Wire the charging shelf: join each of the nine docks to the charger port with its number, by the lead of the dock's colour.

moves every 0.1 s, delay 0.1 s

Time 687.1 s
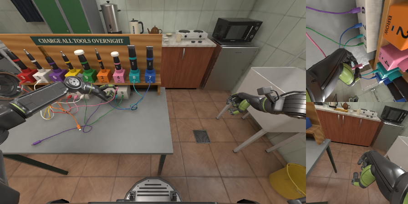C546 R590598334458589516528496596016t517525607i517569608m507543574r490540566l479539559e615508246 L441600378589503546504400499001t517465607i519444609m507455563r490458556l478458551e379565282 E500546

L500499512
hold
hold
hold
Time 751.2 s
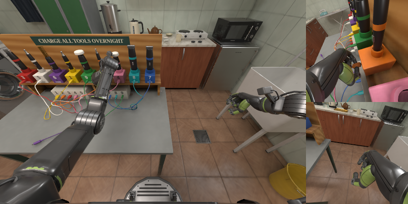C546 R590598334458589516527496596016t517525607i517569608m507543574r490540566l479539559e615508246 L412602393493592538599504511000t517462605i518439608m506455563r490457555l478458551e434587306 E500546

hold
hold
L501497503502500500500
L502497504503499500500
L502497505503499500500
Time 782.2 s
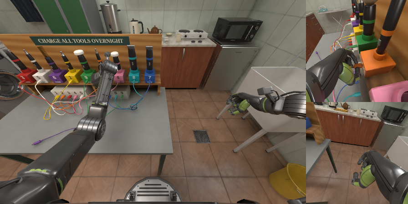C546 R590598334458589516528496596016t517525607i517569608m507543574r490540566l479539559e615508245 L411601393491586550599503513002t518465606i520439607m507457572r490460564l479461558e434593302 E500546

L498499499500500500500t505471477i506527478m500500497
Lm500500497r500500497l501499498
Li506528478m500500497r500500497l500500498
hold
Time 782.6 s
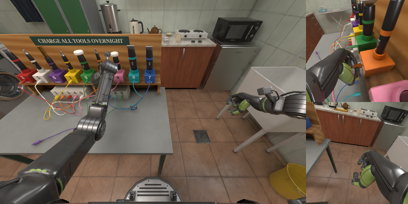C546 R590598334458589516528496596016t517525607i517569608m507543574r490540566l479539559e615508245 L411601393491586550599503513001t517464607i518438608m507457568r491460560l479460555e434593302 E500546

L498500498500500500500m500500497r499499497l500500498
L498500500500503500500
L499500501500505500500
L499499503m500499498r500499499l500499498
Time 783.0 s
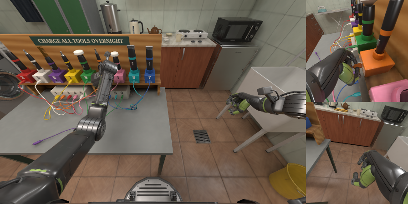C546 R590598334458589516527496596016t517525607i517569608m507543574r490540566l479539559e615508245 L411601393492586551599503510001t517463607i518438608m507457565r490459557l479460553e433594302 E500546

L500499504
L499500505500499500500
L499502507i507529477m500499499r500499499
L498503506
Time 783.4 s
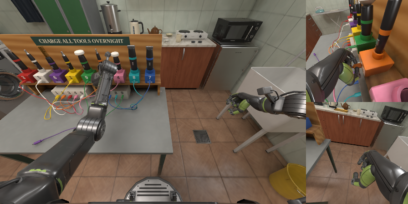C546 R590598334458589516527496596016t517525607i517569608m507543574r490540566l479539559e615508246 L411601395493586550600503509001t515463606i518437608m507456563r490458557l478459551e434593303 E500546

L498503505
L499502506500498500500
L500501507500497500500
L499500508500500500500t508474479r500499500
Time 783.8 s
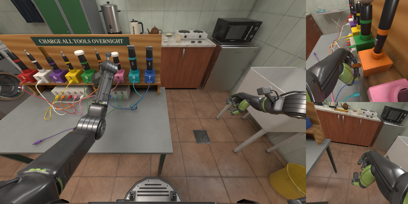C546 R590598334458589516528496596016t517525607i517569608m507543574r490540566l479539559e615508247 L411601396491586550599503512002t514462605i518437608m507455563r490458556l478459551e435591305 E500546

L499500508501503499500
hold
L498501506500502500500
hold
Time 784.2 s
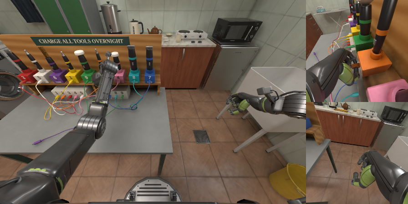C546 R590598334458589516527496596016t517525607i517569608m507543574r490540566l479539559e615508246 L411601396492586551599503510001t514462605i518437608m507455563r490457556l478459551e434592305 E500546

hold
hold
L499500504
L499500502e496500499
L498499500
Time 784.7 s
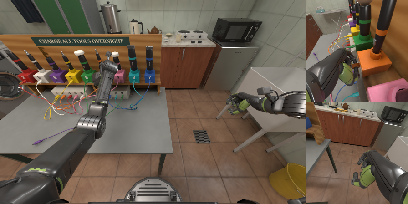C546 R590598334458589516528496596016t517525607i517569608m507543574r490540566l479539559e615508246 L411601396492586551599503510002t514462605i518437608m507455563r490457556l478459551e434592304 E500546

L497499499500502500500
L497498499
L497498499
hold
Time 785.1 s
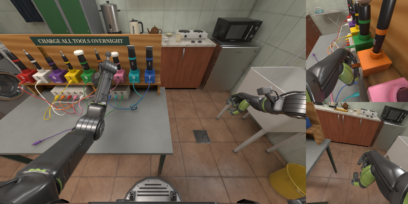C546 R590598334458589516528496596016t517525607i517569608m507543574r490540566l479539559e615508245 L411601395493586550600503508002t515462605i518437608m507455563r490457556l478459551e433593303 E500546

hold
Lt504485491i503517491
Lt499500500i500501500
Lt500502500i500498500
L498499499t500504502i500495500
Lt501508500i499493499m500501503r500501502l500501501
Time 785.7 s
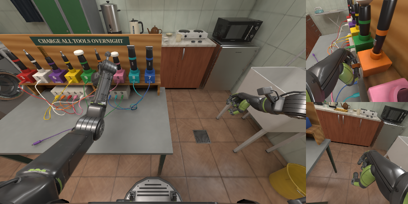C546 R590598334458589516527496596016t517525607i517569608m507543574r490540566l479539559e615508245 L411601395493586551600503508004t514464606i518436608m507455563r490457556l478459551e433593303 E500546

Lt502509500i499497499m500501506r500500504l500502505
Lt502507500r500501503
Lt502503500m500500506r500502506
Li500501500m500500506
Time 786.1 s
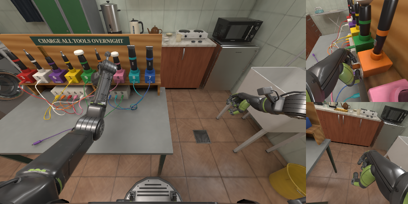C546 R590598334458589516527496596016t517525607i517569608m507543574r490540566l479539559e615508245 L411601395493586551600503508014t516473606i517432608m507456568r490458560l478461555e433593303 E500546

Lr499500503l501500502
Lr500500502
Lr500500502
L499500495l500500502
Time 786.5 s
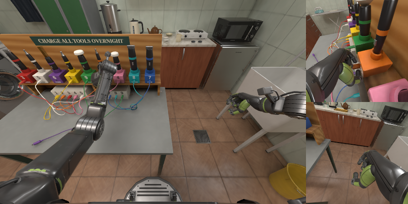C546 R590598334458589516528496596016t517525607i517569608m507543574r490540566l479539559e615508245 L411601395493586551600503508014t517473606i517433608m507456574r490459564l479461557e433593303 E500546

L498500489m500500501r500500502
L497501486l500500502
L497500486
L498500490
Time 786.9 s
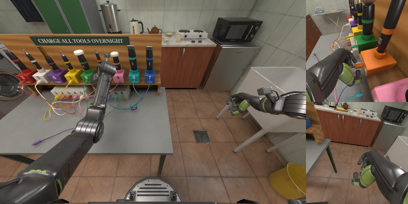C546 R590598334458589516527496596016t517525607i517569608m507543574r490540566l479539559e615508245 L411601391493586551600503508014t517473606i517433608m507456574r490459566l479461559e431597300 E500546

hold
hold
Lt500495500i500505500
hold
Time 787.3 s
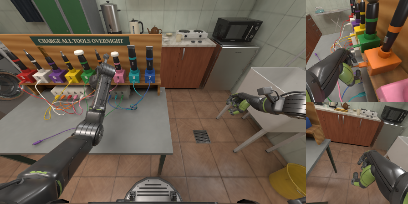C546 R590598334458589516527496596016t517525607i517569608m507543574r490540566l479539559e615508245 L410602389493586551600503508014t517473606i517433608m507456574r490459566l479461559e431598299 E500546

Li500505500
Li501505500
Lt500499500i500505500
Lt501498500i501505500
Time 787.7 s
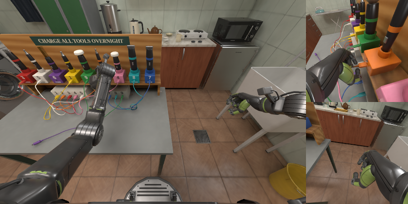C546 R590598334458589516528496596016t517525607i517569608m507543574r490540566l479539559e615508245 L410602389493586551600503508006t517468606i518439608m507456574r490459566l479461559e431598299 E500546

Lt500497500i500505500
Lt500496500i500505500
Li500503500
Lt501497498i501505497r500500499
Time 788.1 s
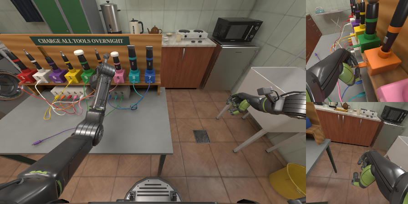C546 R590598334458589516527496596016t517525607i517569608m507543574r490540566l479539559e615508245 L410601389493586551600503508001t517466607i518444609m507456574r490459566l479461559e431598299 E500546

Lt502484491i503516489m500500497r500500497l500500498
Lt504475482i506524480
Lt504471479i506525478m500500497r500500497l501500497
L499499500i506526478m500500497r500500497
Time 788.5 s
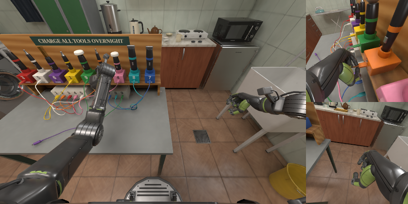C546 R590598334458589516528496596016t517525607i517569608m507543574r490540566l479539559e615508245 L411601389493586551600503508000t518465607i519445608m507456572r490459564l478461558e431598299 E500546

L499499502m500500497r500500497l501499498
L499499503t505471478i507527477m500500497r500500497l501499498
L499498504t505471477m500500497r500500497l500500498
Li507528476m500500497l500500498
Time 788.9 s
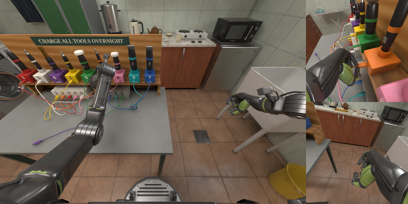C546 R590598334458589516527496596016t517525607i517569608m507543574r490540566l479539559e615508246 L411601390493586550600503508000t517464607i519445609m507456568r490459560l479460555e431597300 E500546

Lm500500497r500499497l500500498
hold
Lm500500497l500499498
Lt506470475i508529474m500499498r499499498
L499498504
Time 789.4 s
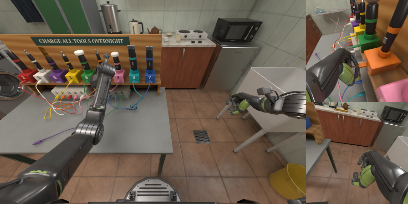C546 R590598334458589516528496596016t517525607i517569608m507543574r490540566l479539559e615508246 L411601390493586550600503508000t517464607i519445609m507456563r490458557l479459552e431597301 E500546

L499498505t506469474i508530473m500499499r499499499l500499499
L499498506501499500500
L499497507501498500500
L498497508
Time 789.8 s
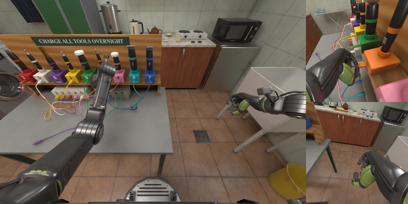C546 R590598334458589516528496596016t517525607i517569608m507543574r490540566l479539559e615508246 L411601390493586550599503510000t516463607i518444609m507455563r490458556l478458551e432597301 E500546

L498498509501499500500
hold
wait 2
L498497510
L498496510
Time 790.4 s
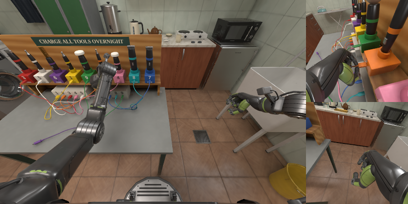C546 R590598334458589516528496596016t517525607i517569608m507543574r490540566l479539559e615508247 L411601391492586550599503511000t516463607i518444609m507455563r490458556l478458551e432596302 E500546

L498496511501499500500
L499495513501498500500
hold
L498495514502500501500
